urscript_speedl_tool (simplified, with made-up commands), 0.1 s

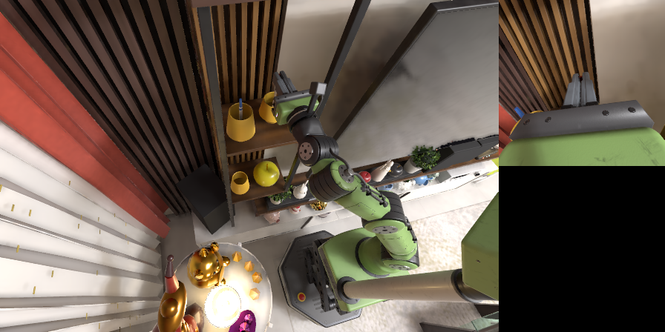R 87 399 478, -31 -3 95, 95 0 31, 6. Camera 1835, 2 87 49, 100 -3 0

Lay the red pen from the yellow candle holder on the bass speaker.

speedl(in_tool([0.138, -0.001, -0.042, 0.00, 0.40, 0.00]), a=5)
rq_move(254)
